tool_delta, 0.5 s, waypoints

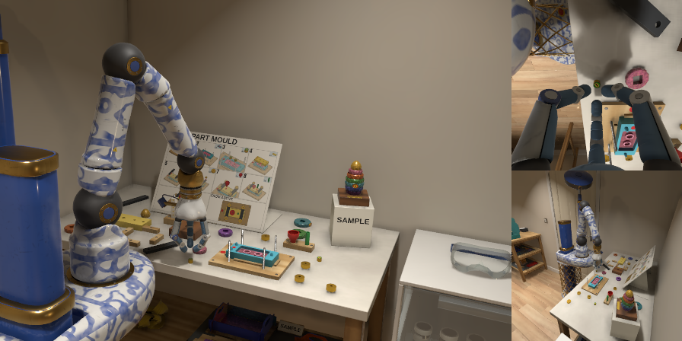R -156 657 1411, 0 100 0, 79 0 61, 19, tips 0 -18 145, 14 8 145, -15 8 144. Base. Camera 708, 1 29 96, 100 -4 0

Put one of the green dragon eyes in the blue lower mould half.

R500500512500500499508t500497502i505503502m496502502 B500500500
